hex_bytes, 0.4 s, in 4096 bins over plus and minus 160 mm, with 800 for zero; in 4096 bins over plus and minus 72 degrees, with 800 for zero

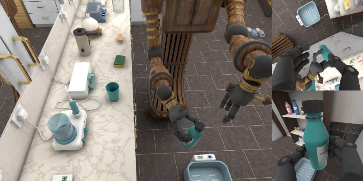R 248 757 388, 49 28 -83, -86 -1 -51, 51, tips 0 -36 144, 23 32 146, 0 33 146, -23 32 147. L 360 620 414, -13 99 -7, -45 -12 -88, 51, tips 0 38 144, 23 -31 146, 0 -31 146, -23 -31 146. Camera 1699, 0 76 65, 100 0 0

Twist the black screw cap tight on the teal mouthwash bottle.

83348A94C98C8526F5B738008008008008008008008008008008008008317FF7FC7FF8017F99B78007DA7FC8007F47FD8007F47FD8007F47FD
